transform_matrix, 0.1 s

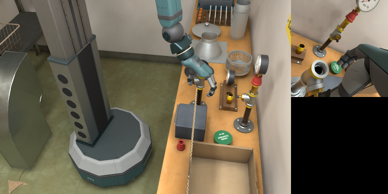R 607 -155 161, 5 -2 -100, 95 -30 5, 73, tips 18 -1 124, 21 86 125, 4 87 126. Base. Camera 757 -920 862, -32 64 -70, 91 40 -5
matrix: 0.297 0.954 0.048 0.607 0.955 -0.296 -0.016 -0.155 -0.001 0.051 -0.999 0.161; gripper: 0.073; thumb: 0.018 -0.001 0.124; index: 0.021 0.086 0.125; middle: 0.004 0.087 0.126
base: 0.000 0.000 0.000

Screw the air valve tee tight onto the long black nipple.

matrix: 0.300 0.953 0.050 0.609 0.954 -0.299 -0.018 -0.158 -0.002 0.053 -0.999 0.161; gripper: 0.067; thumb: 0.016 0.006 0.125; index: 0.021 0.087 0.125; middle: 0.004 0.086 0.126
